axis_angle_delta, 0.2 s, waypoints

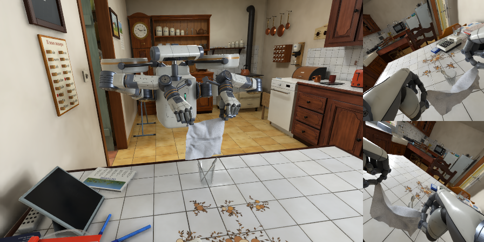R 436 17 980, 10 23 -97, 95 27 16, 0, tips 18 38 106, 19 51 107, 7 45 62, -10 43 56, -22 42 51. L 410 175 980, 13 -21 -97, -98 -16 -10, 0, tips 17 -37 106, 19 -50 108, 6 -44 66, -10 -42 59, -21 -41 54. Camera 1191 -105 1260, -94 11 -32, 13 99 -4

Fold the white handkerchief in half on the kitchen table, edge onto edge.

right position: -0.9 3.9 0.0; rotation: 0.34 0.19 -0.92 6.5; gripper: 0.0; thumb: 0.1 0.6 -0.3; index: 0.1 -0.7 -0.4; middle: 0.0 0.0 0.1; ring: 0.0 -0.1 0.0; little: 0.0 0.0 0.0
left position: 0.6 4.1 -0.1; rotation: -0.26 -0.20 -0.94 2.1; thumb: 0.1 -0.6 -0.3; index: 0.1 0.6 -0.4; middle: 0.0 -0.1 -0.3; ring: 0.0 -0.1 -0.2; little: 0.0 -0.1 -0.2
